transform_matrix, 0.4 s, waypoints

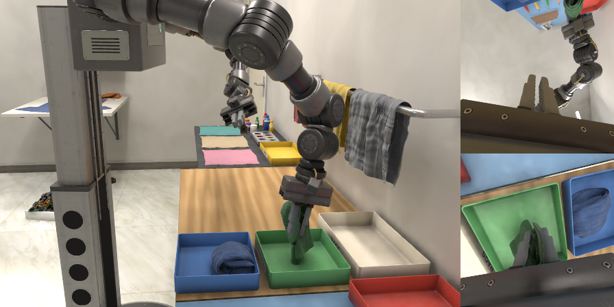R 514 -332 113, -20 -8 -98, -97 -12 20, 14. L 376 -28 307, -5 -98 -18, 90 -12 42, 8. Base. Camera 362 -1164 537, -1 96 -28, 100 1 1
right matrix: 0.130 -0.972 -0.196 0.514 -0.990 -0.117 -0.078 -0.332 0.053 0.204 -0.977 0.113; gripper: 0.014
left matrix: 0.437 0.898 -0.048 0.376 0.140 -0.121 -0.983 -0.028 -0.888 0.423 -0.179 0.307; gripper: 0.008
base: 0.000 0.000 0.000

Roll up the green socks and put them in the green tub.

right matrix: 0.132 -0.983 -0.125 0.543 -0.989 -0.121 -0.087 -0.329 0.070 0.135 -0.988 0.089; gripper: 0.008
left matrix: 0.446 0.894 -0.049 0.376 0.133 -0.120 -0.984 -0.029 -0.885 0.432 -0.173 0.307; gripper: 0.009
